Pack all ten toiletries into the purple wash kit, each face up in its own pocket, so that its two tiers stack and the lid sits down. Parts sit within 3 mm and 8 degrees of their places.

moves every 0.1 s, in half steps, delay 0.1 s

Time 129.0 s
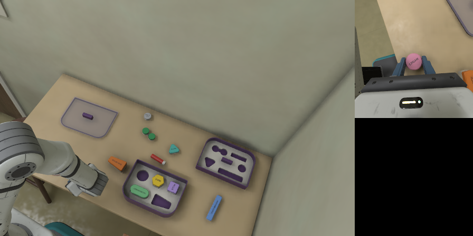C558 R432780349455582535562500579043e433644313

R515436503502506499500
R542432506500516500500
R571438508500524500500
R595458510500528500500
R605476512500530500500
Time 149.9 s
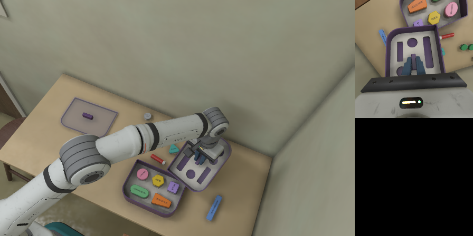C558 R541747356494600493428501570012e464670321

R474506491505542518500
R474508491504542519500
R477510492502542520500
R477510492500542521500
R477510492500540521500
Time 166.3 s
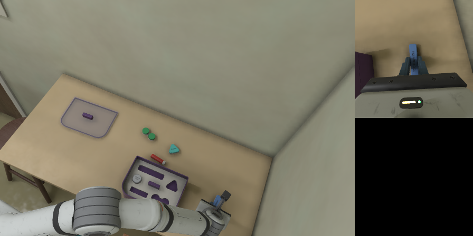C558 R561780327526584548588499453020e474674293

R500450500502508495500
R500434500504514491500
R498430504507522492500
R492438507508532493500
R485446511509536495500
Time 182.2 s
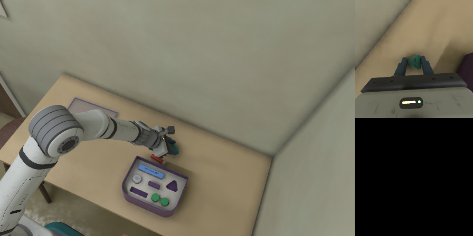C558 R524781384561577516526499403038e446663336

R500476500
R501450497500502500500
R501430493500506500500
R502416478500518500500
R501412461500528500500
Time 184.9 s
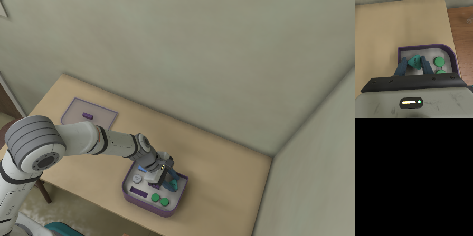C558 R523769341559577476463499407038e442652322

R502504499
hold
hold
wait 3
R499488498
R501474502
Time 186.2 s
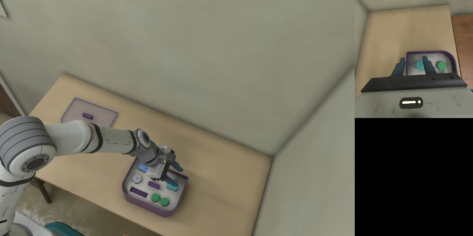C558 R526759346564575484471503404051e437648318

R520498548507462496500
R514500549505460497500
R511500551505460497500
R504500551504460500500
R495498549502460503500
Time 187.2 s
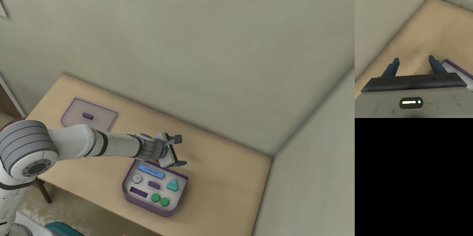C558 R526759370556576532539509409081e439648316

R452502513488464511500
R453506506486466512500
R455510502484466512500
R461520499482468513500
R468532500477470513500
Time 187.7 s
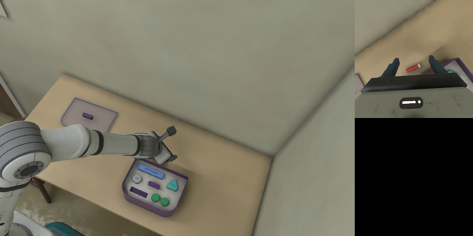C558 R514760373537585538566505425081e437646315

R477540497476470514500
R484542495476472511500
R490544494478476510500
R494544497480482509500
R496538498484488509500
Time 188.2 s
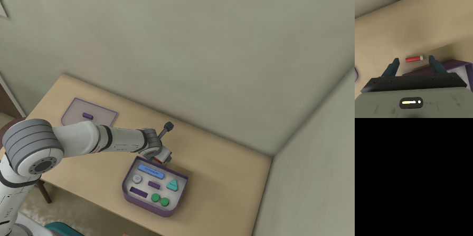C558 R508770373519594527583500444081e442651319

R499530498491494505500
R499516498497498502500
hold
hold
R498506501
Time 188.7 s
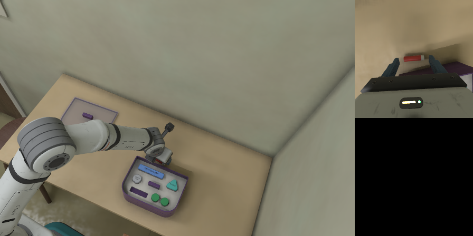C558 R508776372513597520586499449081e446655323

R498512501500498500500
R500520500
R500522500
R500516500499500498500
R500510500499500498460
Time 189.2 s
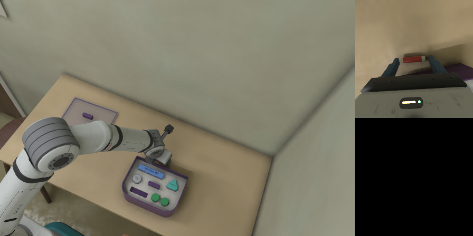C558 R508780372513597520586499449081e447657324

R500506500500500500460
R500506500500500500460
R500502500500500500460
R499500498500500500460
R499500498500500500490
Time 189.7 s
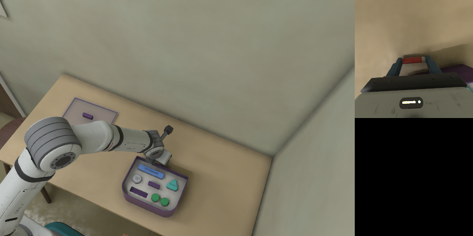C558 R508782372514597520586498449063e448658325

R500500500500500500490
R500500500500500500490
hold
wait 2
R500490500
R500476500
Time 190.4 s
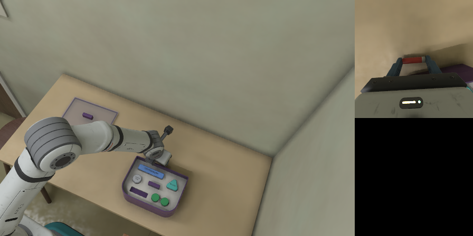C558 R508782372514597520586498449063e448658325

R500454500
R499436498500498500500
R494416490500494500500
R489408476500492500500
R481416454501492502500
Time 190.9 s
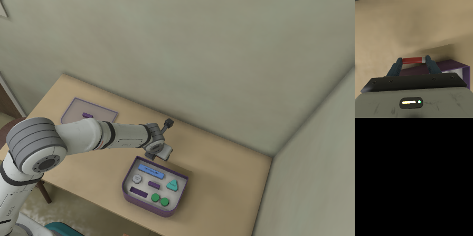C558 R507766371513597520587498452063e442651320

R473436432501492502500
R466466416500490500500
R461492407498490501500
R458514406498492501500
R461528412498492501500
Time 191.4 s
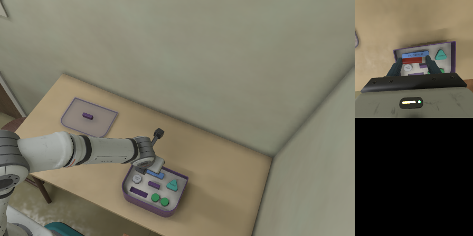C558 R499756351511597522591499459063e430641306

R468540426498492501500
R477542444
R485536462
R492522477500500500500
R495510491
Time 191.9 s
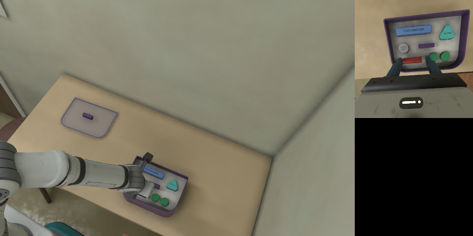C558 R492765336510597522593499463063e429639300

hold
hold
hold
R497504499
R497510499
R498516501503500501500
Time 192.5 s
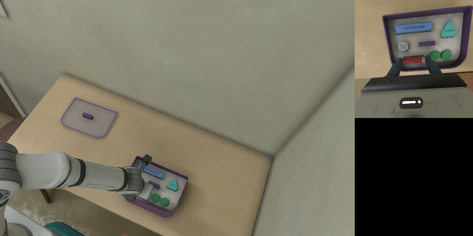C558 R491766335510597522593499463063e430639300

R500518500
R500518500500500500500
R500514500500500500510
R500508500500500500506
R500504500
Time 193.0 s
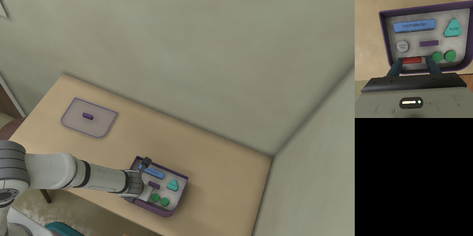C558 R491770335510597523593499463066e433641301

R500502500
hold
hold
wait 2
R500488500
R500474500
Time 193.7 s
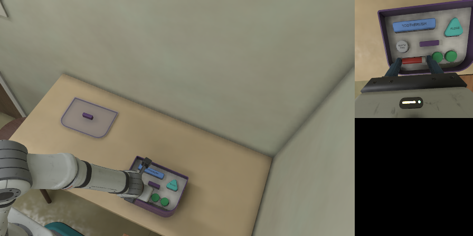C558 R491771335510597523593499463069e433641301

R498450504501498497500
R493434511503498494500
R475434537508502491500
R456448564516506488461
R448470578521514488500
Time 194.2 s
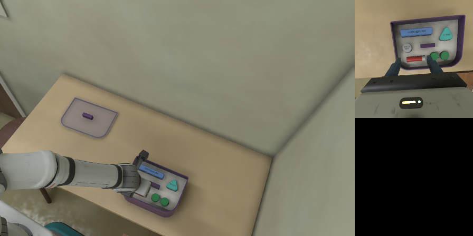C558 R489758338514596525593497463069e422636298

R448488578522524490500
R450496574523530492500
R449498577523530492500
R446498579521532493500
R442496584519532494500
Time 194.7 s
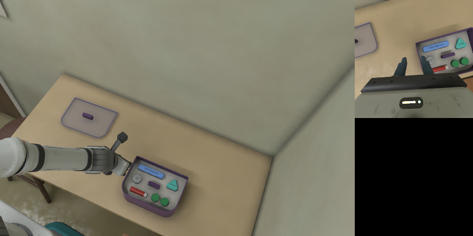C558 R475754360531587539581497442030e409634300

R439496587517534493500
R437494588516534491500
R436496587512534493500
R437496584510536494500
R440498577510536494500
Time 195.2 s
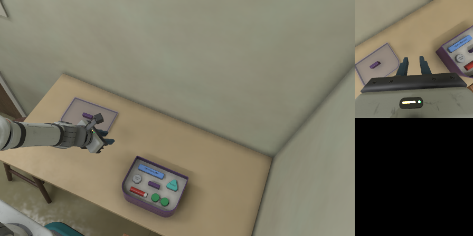C558 R461754380547579539562501421030e405635308

R443498574509536495500
R448498566508538498500
R450500563506538499500
R453502559505538502500
R455502555505536502500
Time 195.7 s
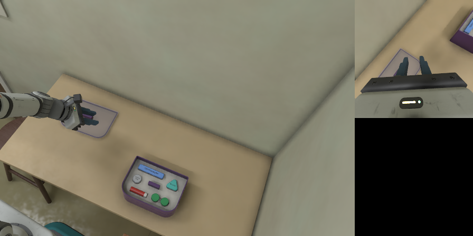C558 R446753399562575525532506405030e399639325

R458500551506536503500
R458502547505538504500
R460506543503538505500
R464516541502536508500
R469534534498536508500
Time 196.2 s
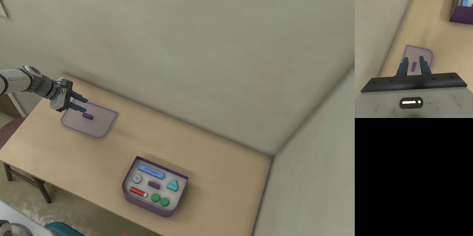C558 R434754413565576504494510401030e394649343

R476552523492534509500
R485566511488528507500
R493566499487522505500
R497552495490514503500
R501534497
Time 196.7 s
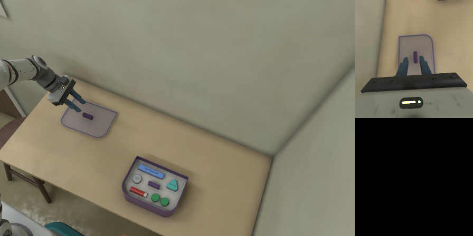C558 R429769417558579481468501405030e394663359

R501516497498500501500
hold
R500500500
hold
R502500499
R506508499
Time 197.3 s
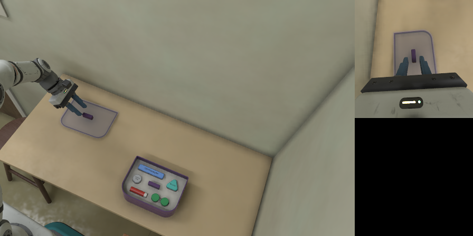C558 R430772417557579480468499405030e394664360

R512516498
R520526495
R522530494
R519526494
R513518495500500500470
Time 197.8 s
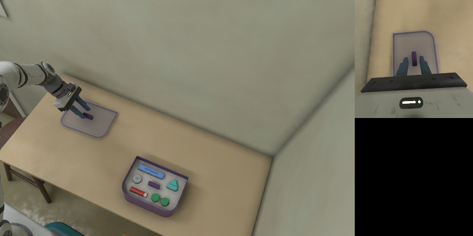C558 R433777416557579480468499405030e396666362

R507510496
hold
R500502500
hold
hold
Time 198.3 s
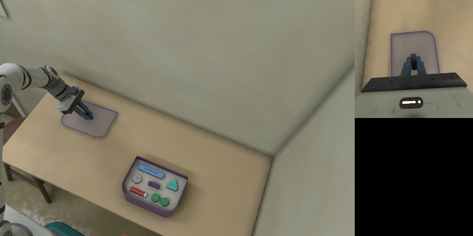C558 R435779415557579480468499405014e397667362

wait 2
R500490500
R500476500
R502452499
R504432495
R517416481
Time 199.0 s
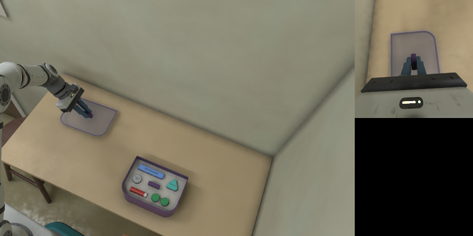C558 R435773415557579480468499405014e397663358

R533414465500502500500
R550428446
R562448435
R570466426499502498500
R574478424499504498500
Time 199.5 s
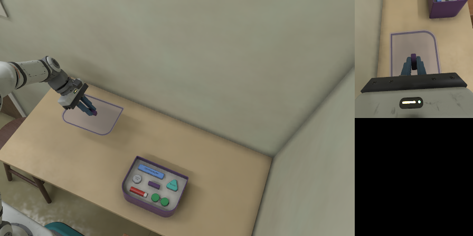C558 R445756405557580480467499406014e401652346

R575490421
R575496421
R574498419500502500500
R575498421
R575500421500502500500
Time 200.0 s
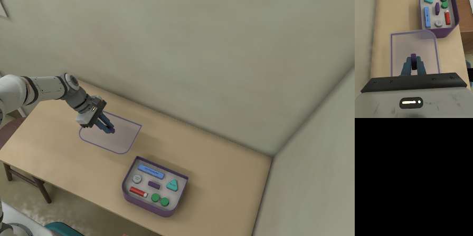C558 R466754382557580478465500406014e410644331

R575502421
R573502422499502498500
R571504423499502498500
R564504431
R554504442
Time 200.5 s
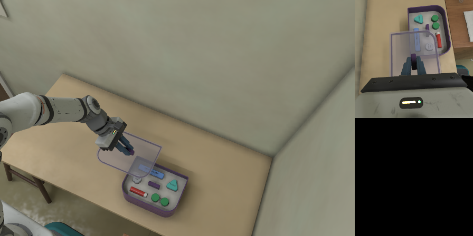C558 R483755364556579477464499407014e416641323

R539502459
R523502476
R509500488
R502500496
hold
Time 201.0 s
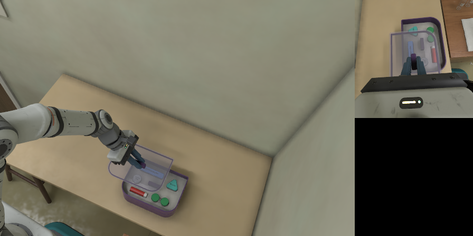C558 R492756354556579477463499407014e420641319

hold
R508500493
R517500481498502501500
R530500467498502504500
R542500456497500506500
R547502448494500506500
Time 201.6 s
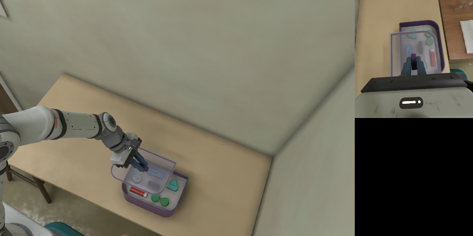C558 R497756349555580476463497407014e423641317

R545504449494502506500
R531510466
R519512480498500501500
R507514492
R503514498
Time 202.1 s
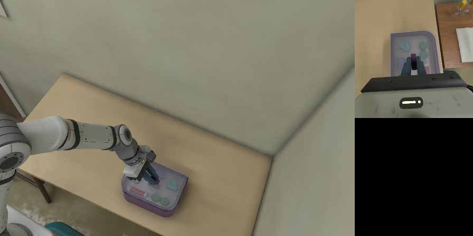C558 R505758340552581473463493408014e427642316

R504510500
R509506500499500498500
R504504500498500497500
R501504502499500494500
R503504505
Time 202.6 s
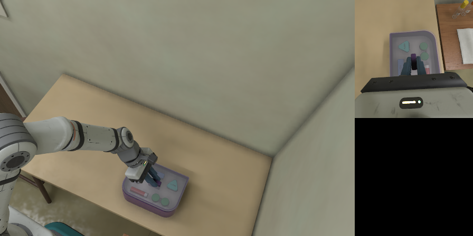C558 R507761340553580472463493408014e429644317

R503504505502500496500
R502506503507500496500
R501510502510500497510
R500510500508500498508
hold
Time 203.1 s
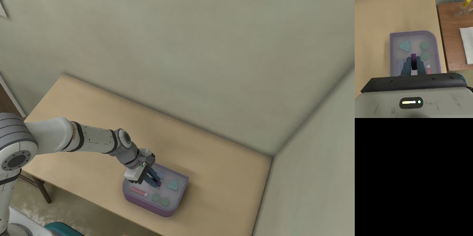C558 R507762340556579475462497407014e430644317

hold
hold
hold
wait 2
R500488500
R500474500
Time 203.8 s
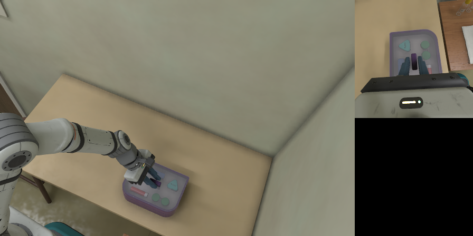C558 R507763340556579476462499407022e429644317

R498448497
R495428491500500500540
R488416470500500500540
R479414447500500500540
R475426436500500500540
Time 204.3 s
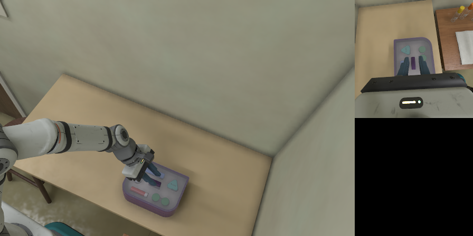C558 R505749338556579476462499407030e421638309

R474444439500500500540
R482464455500500500532
R489478472
R497490486
hold
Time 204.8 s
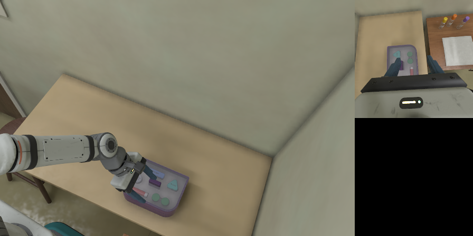C558 R500736325556579477463500407075e407633296

hold
hold
hold
hold
hold
